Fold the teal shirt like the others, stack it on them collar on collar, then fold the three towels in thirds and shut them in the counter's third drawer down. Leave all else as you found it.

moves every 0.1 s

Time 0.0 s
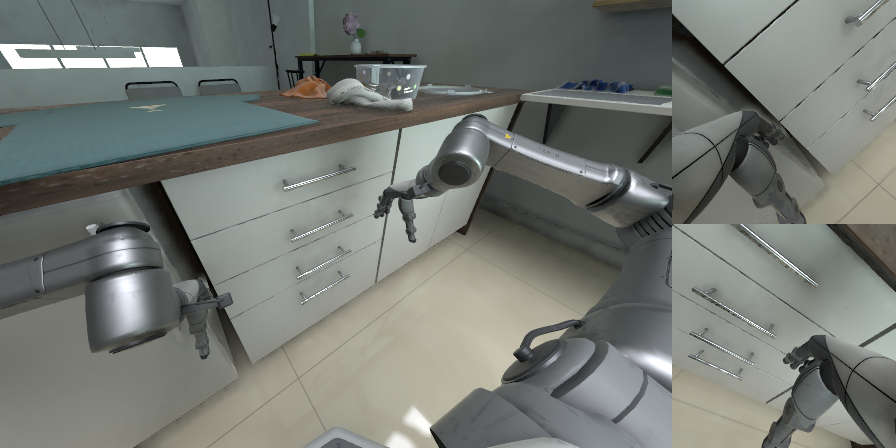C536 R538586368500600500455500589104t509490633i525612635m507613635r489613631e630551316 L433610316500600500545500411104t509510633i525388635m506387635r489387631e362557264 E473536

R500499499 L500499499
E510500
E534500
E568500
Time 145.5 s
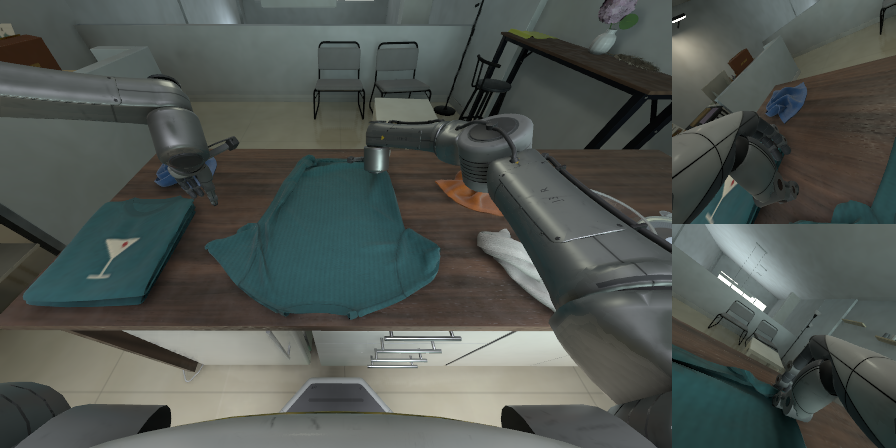C549 R542625448515585550525448582000t516537634i525550634m507553636r489552632e568553336 L415600362499600502575502434040t514478634i525422635m506422635r489421631e372514298 E500549

Rt505541479 L486501472496493499500
Rt505541479 L494500486
Rt505541479
Rt505541479 L501499499500500500500
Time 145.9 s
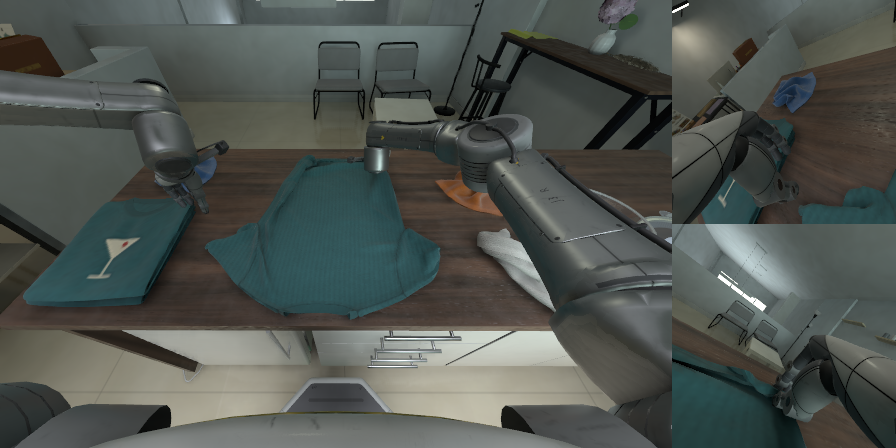C549 R542626448515585550525448582000t516537634i525550634m507553636r489552632e568553336 L412600357500600500578500438040t514478634i525422635m506422635r489421631e368514293 E500549

Rt505541479
Rt505541479
Rt505541479
Rt505541479
R499495499501501500500t505541479
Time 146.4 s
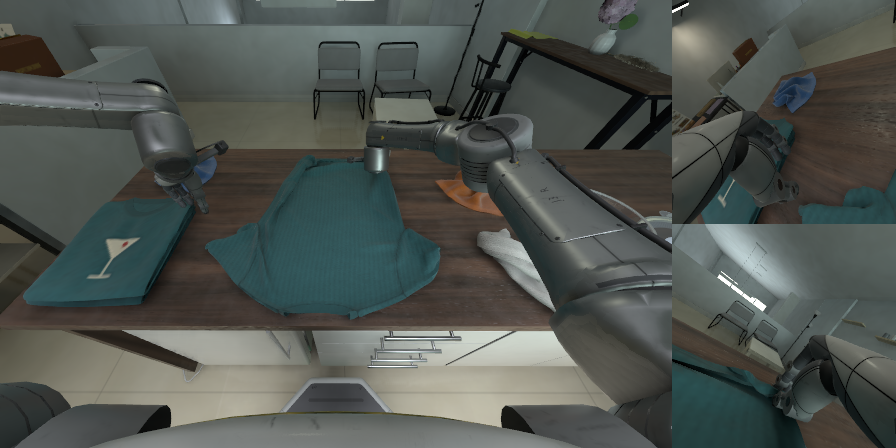C549 R542625448516585550525448582000t516537634i525550634m507553636r489552632e568553336 L412600356500600500578500438040t514478634i525422635m506422635r489421631e368514293 E500549

R496488499501502500500t505541479
R493482498500503500500t505541479 L501499499
R492480498500504500500t505541479
R489482498500504501500t505541479
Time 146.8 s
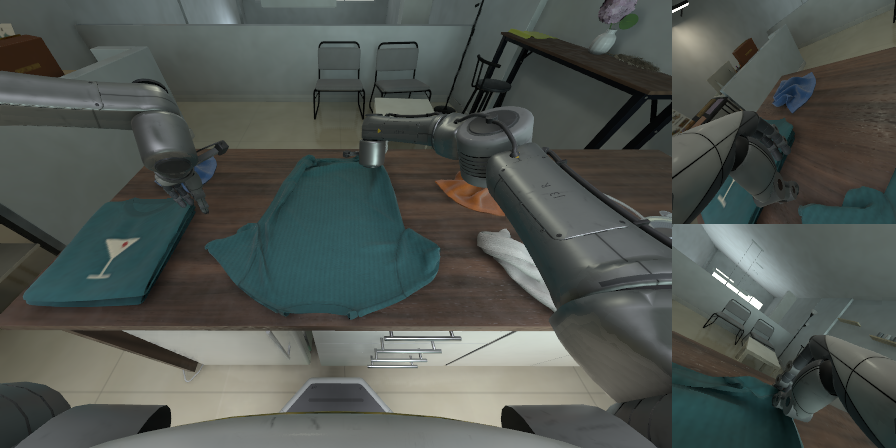C549 R539619448518585549528448580000t516537634i525550634m507553636r489552632e566550336 L412600356500600500578500438040t514478634i525422635m506422635r489421631e368514293 E500549

R484486498500504500500t505541479
R480490498500503500500t505541479
R479490499501503500500t505541479
R478493499501503500500t505541479
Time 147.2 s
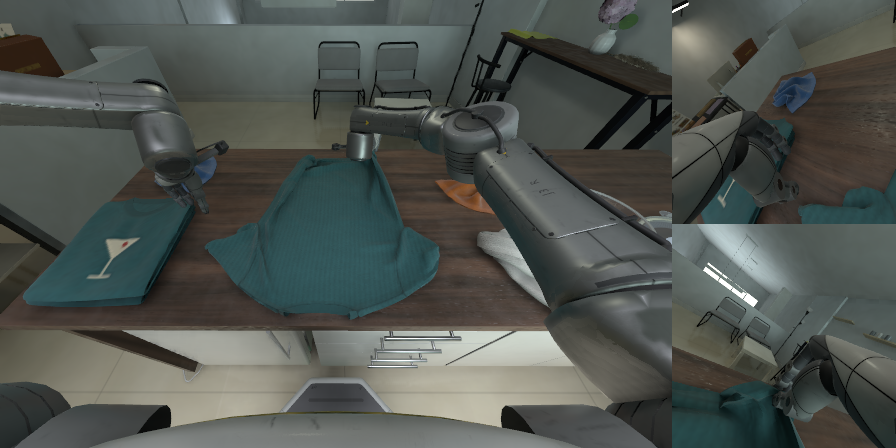C549 R532615448519585549532448579000t516537634i525550634m507553636r489552632e559549337 L412600357500600500578500438040t514478634i525422635m506422635r489421631e368514293 E500549

R478498498500504500500t505541479
R478503497500504500500t505541479
R478504497500503500500t505541479
R479505497500502500500t505541479
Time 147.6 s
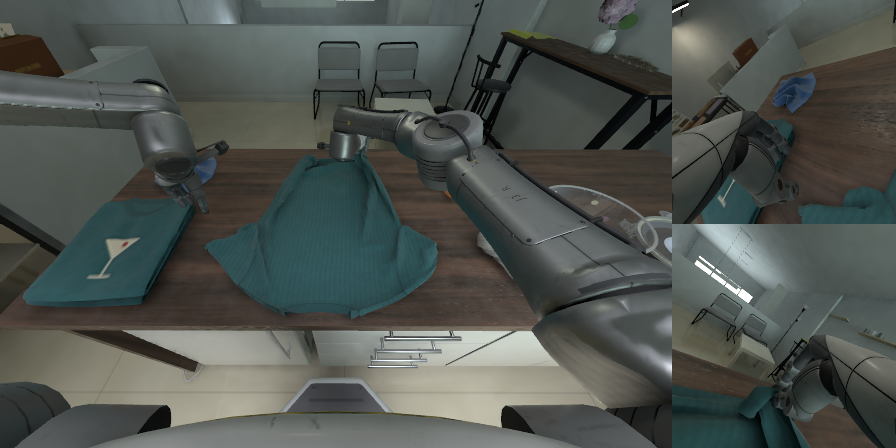C549 R521616448522585547537448577000t516537634i525550634m507553636r489552632e546552336 L413600356500600500578500438040t514478634i525422635m506422635r489421631e368514293 E500549

R483507496501501500500t505541479
R486510496t505541479
R487511496t505541479
R488513496t505541479
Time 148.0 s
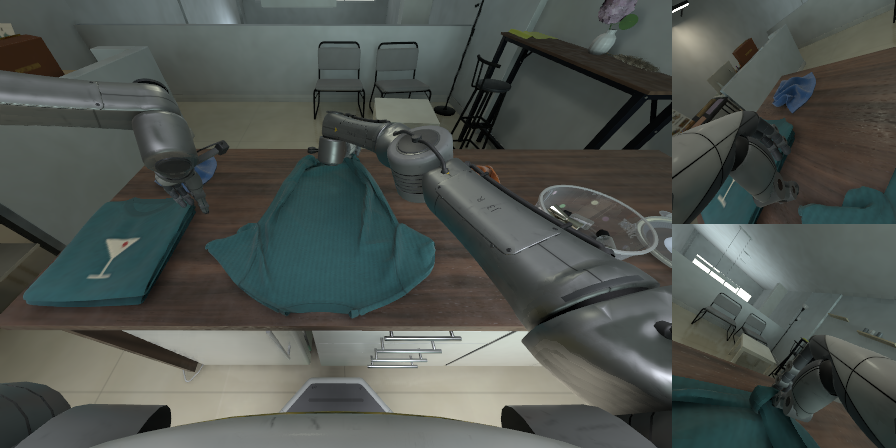C549 R514620448523585547537447577000t516537634i525550634m507553636r489552632e537558334 L413600356500600500578500438040t514478634i525422635m506422635r489421631e368514293 E500549

R490516497t505541479
R494514496t505541479
Rt505541479
R502501496500500500500t505540479
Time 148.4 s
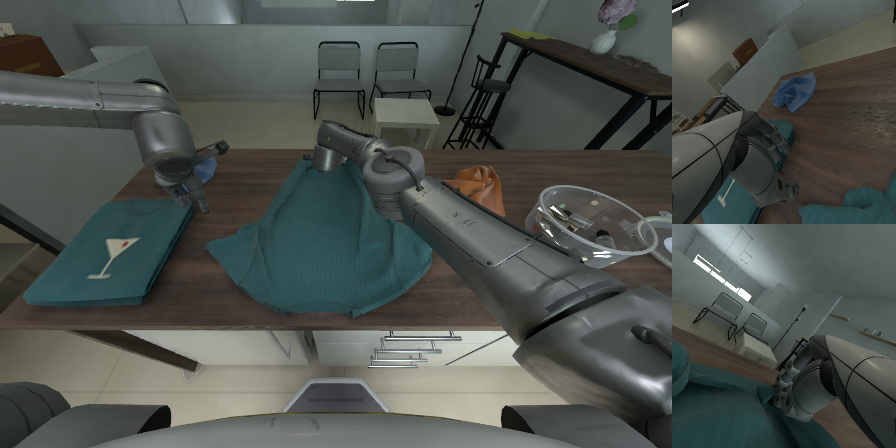C549 R511625448523585548537447576000t516537634i525551635m507554636r489552632e528564330 L413600357500600500578500438040t514478634i525422635m506422635r489421631e369514293 E500549

Rt505540479
Rt505540479
Rt505540479
Rt505540479
Rt505540479
Rt505540479
Rt505538481i494481489m499487492r500501500
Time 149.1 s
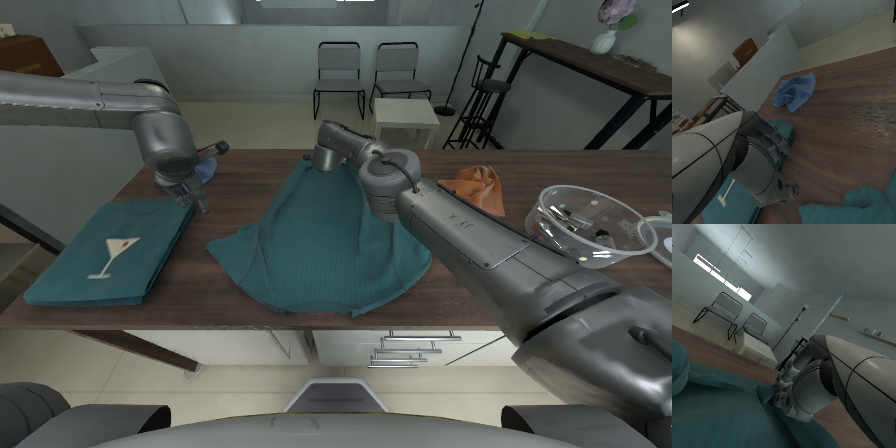C549 R511625448523585547537447576000t516537634i525551635m507554636r489552632e526565330 L413600357500600500578500438040t514478634i525422635m506422635r489421631e369514294 E500549

Rt502523491i498497498m500498497r500509501
Rt499500499i500514501m501517501r500515501
Rt498487501i501520501m502521500r500517500
Rt497482501i500522499m500519499r500518500
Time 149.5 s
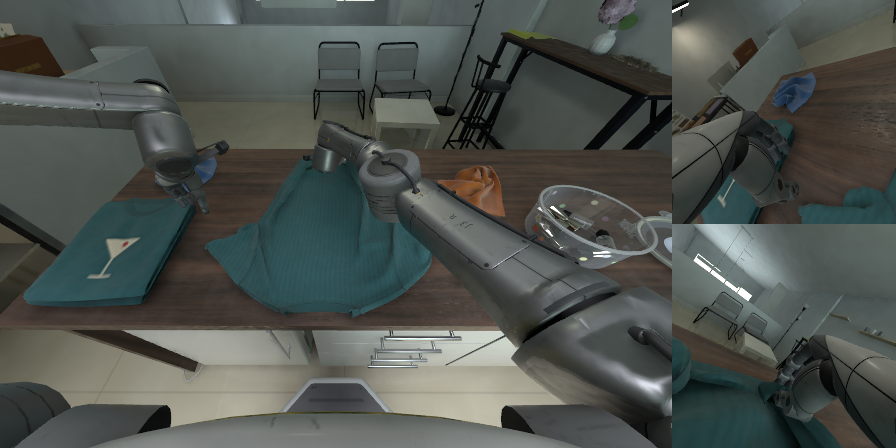C549 R511626448523585547537448577004t517541632i525559636m506563636r489563632e526565330 L413600357500600500578500438040t514478634i525422635m506422635r489421631e369514294 E500549

Rt497480502r500509499
Rt497481502i499506500m500504500r500506499
Rt497482502
Rt497482502m500499500r500501500
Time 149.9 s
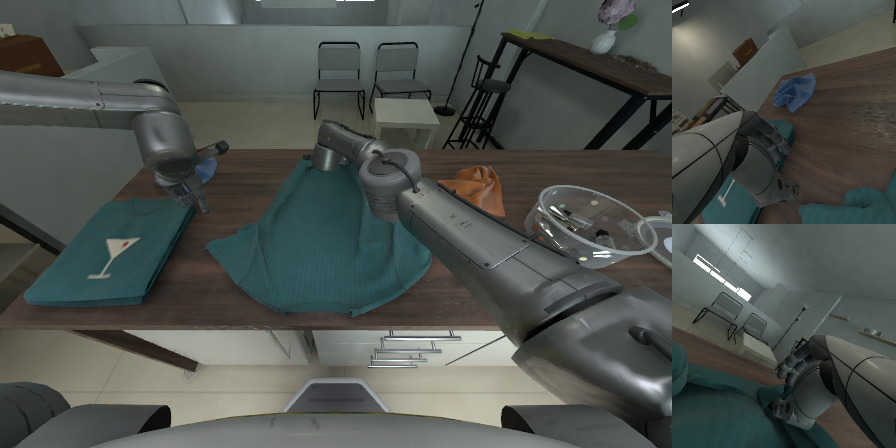C549 R511625448523585547537447576030t515531632i525577635m506577635r489577631e526565330 L413600357500600500578500438040t514478634i525422635m506422635r489421631e369514294 E500549

Rt497482502i500499500m500499500
Rt497482502
Rt497481502
Rt497481502
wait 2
